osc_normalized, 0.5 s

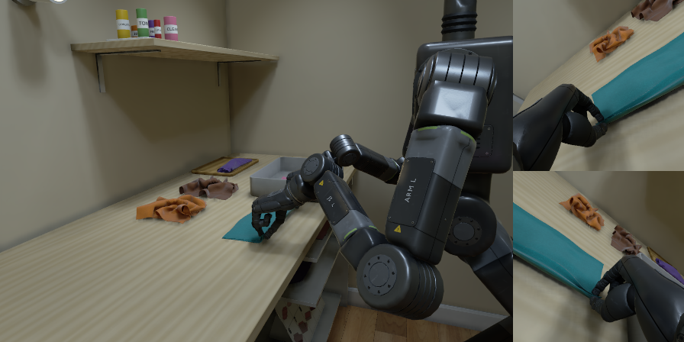R 395 -117 822, 21 5 -98, 98 -1 21, 0, tips 14 37 123, 17 53 125, 7 44 66, -10 42 58, -21 41 53. L 395 125 823, 20 -5 -98, -98 -1 -20, 0, tips 16 -41 123, 16 -58 124, 7 -44 66, -10 -42 58, -21 -41 53. Base. Camera 84 926 1191, 37 -90 -24, -93 -38 -2

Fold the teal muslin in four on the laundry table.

[-0.107, 0.004, -0.010, 0.002, 0.042, 0.000, 0.34, -0.002, -0.117, 0.015, -0.006, 0.116, 0.006, 0.000, 0.001, 0.023, 0.001, -0.001, 0.021, -0.004, -0.002, 0.015, -0.106, 0.004, -0.004, 0.001, 0.028, -0.014, 0.35, 0.001, 0.125, 0.009, -0.007, -0.100, 0.012, -0.006, 0.003, 0.032, 0.001, 0.004, 0.022, 0.000, 0.006, 0.022, 0.000, 0.000, 0.000]
